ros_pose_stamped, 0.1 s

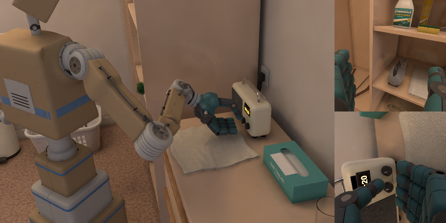R 421 -603 880, 47 -68 -56, -33 46 -83, 23, tips 0 -26 180, 43 23 183, 14 23 183, -14 23 183, -43 23 183. L 552 295 749, 91 -41 -7, -40 -91 12, 156, tips 0 97 180, 43 -93 183, 14 -93 183, -14 -93 183, -43 -93 183. Camera -772 -1176 1665, 70 53 -48, 57 -82 -8
right_pose: {position: {x: 0.4210, y: -0.6033, z: 0.8801}, orientation: {x: -0.268, y: 0.843, z: -0.446, w: 0.138}}
right_gripper: {position: 0.0234}
right_thumb: {thumb_x: 0.0000, thumb_y: -0.0260, thumb_z: 0.1803}
right_index: {index_x: 0.0427, index_y: 0.0232, index_z: 0.1832}
right_middle: {middle_x: 0.0142, middle_y: 0.0232, middle_z: 0.1832}
right_ring: {ring_x: -0.0142, ring_y: 0.0232, ring_z: 0.1832}
right_little: {little_x: -0.0427, little_y: 0.0232, little_z: 0.1832}
left_pose: {position: {x: 0.5521, y: 0.2953, z: 0.7495}, orientation: {x: 0.724, y: -0.111, z: 0.655, w: 0.186}}
left_gripper: {position: 0.1564}
left_thumb: {thumb_x: 0.0000, thumb_y: 0.0966, thumb_z: 0.1802}
left_index: {index_x: 0.0427, index_y: -0.0934, index_z: 0.1834}
left_middle: {middle_x: 0.0142, middle_y: -0.0934, middle_z: 0.1834}
left_ring: {ring_x: -0.0142, ring_y: -0.0934, ring_z: 0.1834}
left_little: {little_x: -0.0427, little_y: -0.0934, little_z: 0.1834}

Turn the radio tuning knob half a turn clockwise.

right_pose: {position: {x: 0.4289, y: -0.6118, z: 0.8680}, orientation: {x: -0.269, y: 0.842, z: -0.446, w: 0.140}}
right_gripper: {position: 0.0239}
right_thumb: {thumb_x: 0.0000, thumb_y: -0.0266, thumb_z: 0.1805}
right_index: {index_x: 0.0427, index_y: 0.0233, index_z: 0.1831}
right_middle: {middle_x: 0.0142, middle_y: 0.0233, middle_z: 0.1831}
right_ring: {ring_x: -0.0142, ring_y: 0.0233, ring_z: 0.1831}
right_little: {little_x: -0.0427, little_y: 0.0233, little_z: 0.1831}
left_pose: {position: {x: 0.5520, y: 0.2953, z: 0.7496}, orientation: {x: 0.724, y: -0.110, z: 0.655, w: 0.186}}
